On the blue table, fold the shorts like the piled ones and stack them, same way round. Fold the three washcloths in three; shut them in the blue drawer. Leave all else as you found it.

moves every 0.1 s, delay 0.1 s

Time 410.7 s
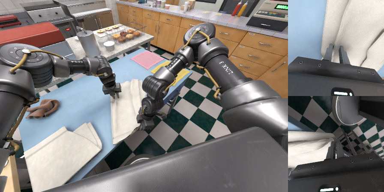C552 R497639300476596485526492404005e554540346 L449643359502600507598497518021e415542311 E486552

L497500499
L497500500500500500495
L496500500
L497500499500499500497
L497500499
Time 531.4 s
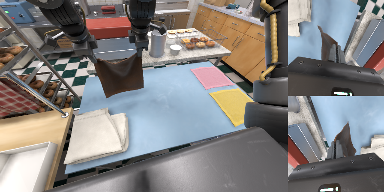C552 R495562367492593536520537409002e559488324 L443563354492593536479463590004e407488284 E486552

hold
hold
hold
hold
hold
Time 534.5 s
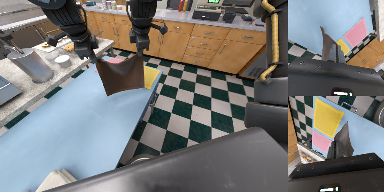C552 R496562367492593536520537410002e563488322 L443564354492593536479463590004e410488287 E486552

B500500413
B500500415
B500500417
B500500420
B500500422
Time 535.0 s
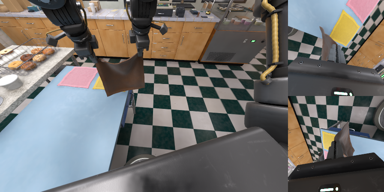C552 R496562367491593536520537409002e563488322 L443564354491593536479463590004e410488287 E486552

B500500426
B500500430
B500500434
R499500499 B500500438
L499499499 B500500442
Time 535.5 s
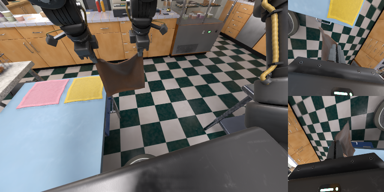C552 R496563367491593536520537410002e562488322 L443564354491593536479463590004e409488286 E486552

B500500448
B500500453
L499500499 B500500459
B500500464
R499499500 B500500471
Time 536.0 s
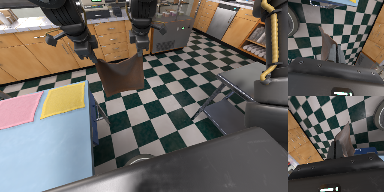C552 R496563367491593536520537410002e561488323 L443564354491593536479463590004e408488285 E486552

B500500476
L499500499 B500500483
R498500499 L498500499 B500500489
hold
hold
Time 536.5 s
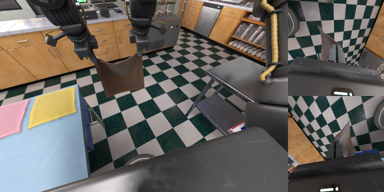C552 R495562367491593536520537410002e559488323 L443564354491593536479463590004e407488284 E486552

hold
hold
R501500500
hold
hold
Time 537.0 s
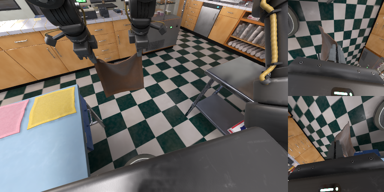C552 R495563367492593536520537410002e559488324 L443564354492593536479463590004e407488284 E486552

hold
hold
hold
hold
B503500500
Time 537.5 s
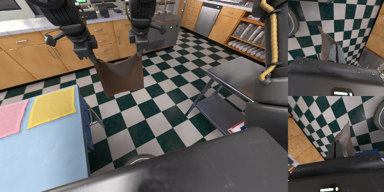C552 R495563367492593536520537410002e559488324 L443564354492593536479463590004e407488284 E486552

B509500500
B517500500
B524500500
B531500500
B538500500
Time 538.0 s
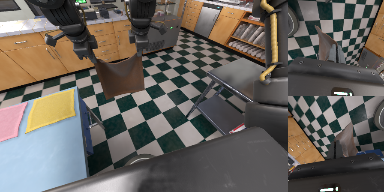C552 R495562367492593537520538410002e559488324 L443563354492593537479462590004e407488284 E486552

B544500500
B550500499
B555500499
B561500499
B564500500
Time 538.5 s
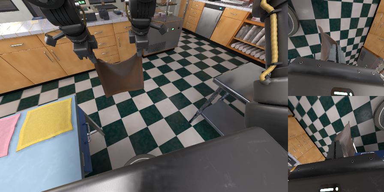C552 R495562367492593537520538410002e559488324 L443563354492593537479462590004e407488284 E486552

B568500500
B570500500
B573500499
B574500499
B575500499
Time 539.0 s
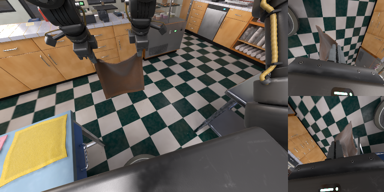C552 R495562367492593536520537410002e560488320 L443564354492593536479463590004e408488280 E486552

B574500499
B573500499
B573500499
B571500499
B566500499
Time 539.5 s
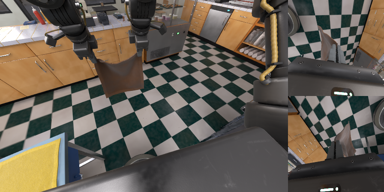C552 R495563367492593536520537410002e559488324 L443564354492593536479463590004e407488284 E486552

B563500500
B559500500
B555500500
B548500499
B543500499
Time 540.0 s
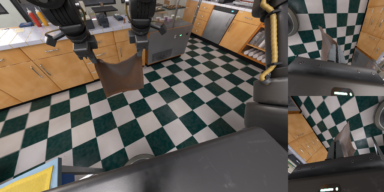C552 R495563367492593536520537409002e559488323 L443564353492593536479463590004e407488284 E486552

B536500500
B529500500
B523500500
B515500500
B508500500
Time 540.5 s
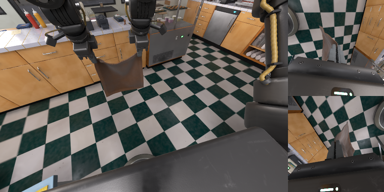C552 R495563367492593536520537409002e559488323 L443564353492593536479463590004e407488283 E486552

B502500501
B500500505
B499500510
B500500516
B500500522
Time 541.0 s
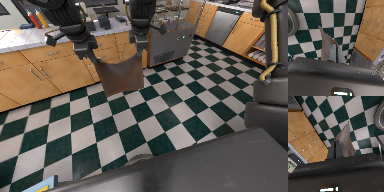C552 R495562367491593537520538410002e559488324 L443563354491593537479462590004e407488284 E486552

B500500527
R499500500 L499500499 B500500532
L499499498 B500500536
R499499499 B500500541
B500500546
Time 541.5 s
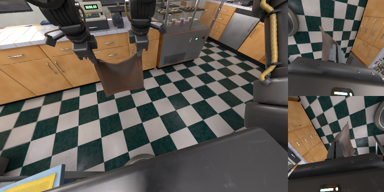C552 R495563367492593536520537409002e559488324 L443563353492593536479463590004e407488284 E486552

L499500500 B500500551
B500500555
R499500499 L499500499500499500500 B500500560
B500500563
R499500499500499500500 B500500566
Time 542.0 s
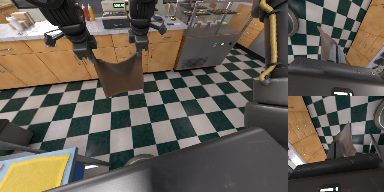C552 R495563367492593536520537409002e559488324 L442564353491593536479463590004e407488284 E486552

B500500570
B500500574
B500500577
B500500580
R499499499 L499499499 B500500581
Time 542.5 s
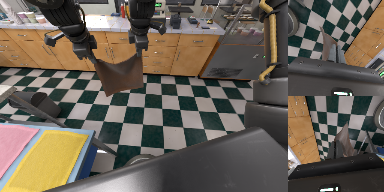C552 R495563367491593536521537409002e559488324 L442564353491593536479463590004e407488284 E486552

B500500584
B500500586
B500500588
B500500588
B500500590
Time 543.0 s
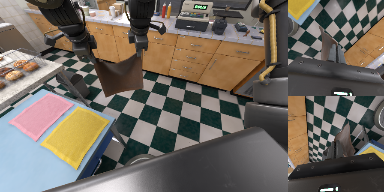C552 R495563367491593536521537409002e559488324 L442564353491593536479463590004e407488284 E486552

B500500590
B500500591
B500500590
B500500590
B500500590
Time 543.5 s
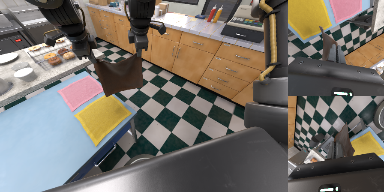C552 R495563367491593536521537409002e559488324 L442564353491593536479463590004e407488284 E486552

B500500588
B500500588
B500500587
B500500584
B500500581
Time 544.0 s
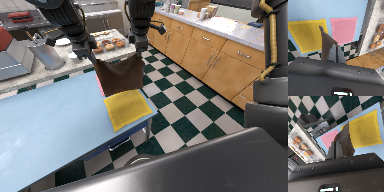C552 R495563367491593536521537409002e562488322 L442564353491593536479463590004e409488287 E486552

B500500579
B500500576
B500500574
B500500571
B500500566
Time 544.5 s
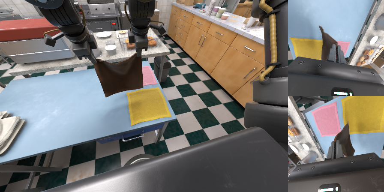C552 R495563367491593536521537409002e559488324 L442564353491593536479463590004e407488284 E486552

B500500562
B500500558
B500500554
L501500500 B500500550
R501500500 B500500545
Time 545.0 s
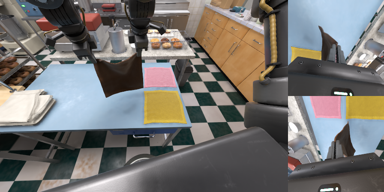C552 R495563367491593536521537410002e559488324 L442564353491593536479463590004e407488284 E486552

B500500541
B500500535
B500500531
R501499499 L501499500 B500500525
B500500520
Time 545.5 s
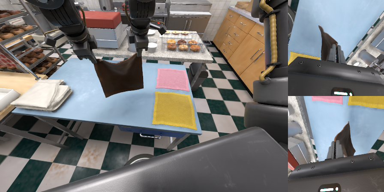C552 R495563367491593536521537410002e559488324 L442564353491593536479463590004e407488284 E486552

B500500514
R502500500 L502500500 B500500509
hold
hold
hold
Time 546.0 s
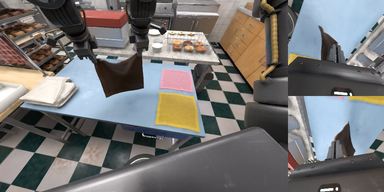C552 R495562367491593536521537410002e559488324 L443564354491593536479463590004e407488284 E486552

hold
hold
hold
hold
E501500
E512503
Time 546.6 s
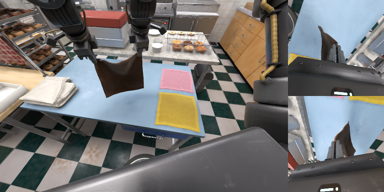C552 R495562367491593536521537410002e559488324 L443564354491593536479463590004e407488284 E486552

E528509
E538512
E532510
hold
hold
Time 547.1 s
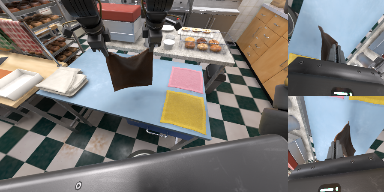C554 R514562367497593537508537408002e572487315 L461563361496593537492463592004e416487298 E494554

hold
hold
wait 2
R500504512501500500500 L497503512501499500500
R500508525502499500500 L495507525
R500512536502499500500 L493510536502499500500
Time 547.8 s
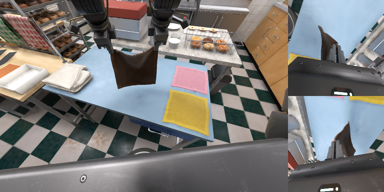C554 R516563371497592538507538408002e571489317 L461564366496592538492462592004e417489301 E494554

R499512539502499500500 L492511540502499500500
R499511538502499500500 L492510539503499500500
R499509534503499500500 L492509536503499500500
R500509531503499500500 L493508531503499500500
R500511527503499500500 L494510527503499500500
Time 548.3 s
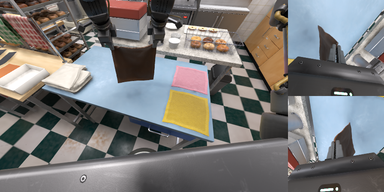C554 R515568387496591540508541409002e566496322 L457568382496591540492459591004e422497307 E494554

R500512520503499500500e494509506 L496511521503499500500e506509507
R500512513 L497511514503499500500
R500511503 L499511503
R501512494500499500500 L500511494500500500500
R502513486499499500500 L501513486499500500500
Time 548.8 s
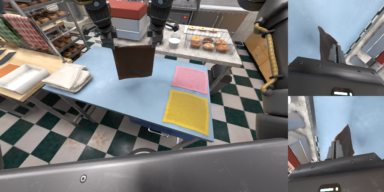C554 R515574394496590543509543410002e565500325 L456574389495590543491456589004e423500310 E494554

R503514482498500500500 L502514482498500500500
R503515479 L502516479498499499500
R502516478498500500500 L502516478498499499500
R502517478 L502517478498500500500
R502518478 L502518478498500500500
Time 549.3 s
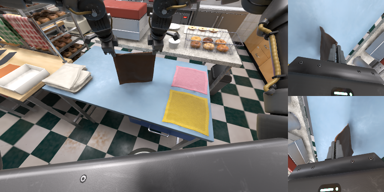C554 R516581385495591541509541409002e570502325 L457581380496591541490459591004e418502310 E494554

R502520478498500499500 L502519478
R502521478e504504502 L502521477
R502521477498500500500e504504502 L501521477499500500500
R502521476e505505502 L501522477498500500500
R503521476498500500500 L502521477498500500500
